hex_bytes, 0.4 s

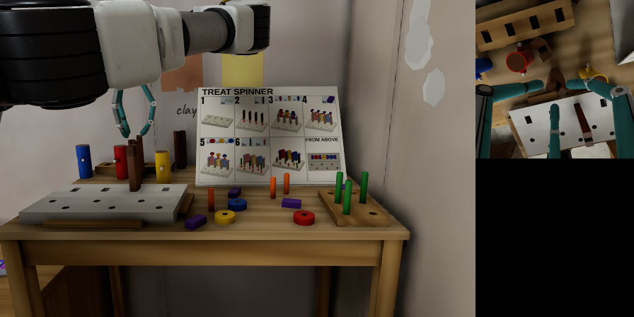R -290 136 858, 0 100 0, 70 0 -71, 40, tips 0 -27 199, 23 13 200, -23 13 200. Camera 287, 0 24 97, 100 1 0

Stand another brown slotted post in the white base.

7F97FF9E47F67F47F9C42800800800800800800800800800
